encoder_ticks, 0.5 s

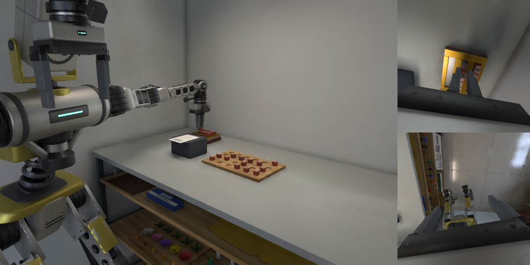R joints 150 36 -107 104 -39 99 -116, 313 -135 336, 0 0 -100, 0 -100 0, 110. L joints 109 107 -92 47 -105 98 103, 107 772 71, 0 0 -100, 28 96 0, 15. Torso joints 293. Base. Camera 724 -478 396, -43 87 -25, 89 45 0
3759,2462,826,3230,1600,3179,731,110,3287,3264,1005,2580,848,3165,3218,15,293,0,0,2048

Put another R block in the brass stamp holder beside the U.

3759,2462,826,3231,1600,3179,732,110,3334,3270,938,2583,854,3139,3223,0,293,0,0,2048
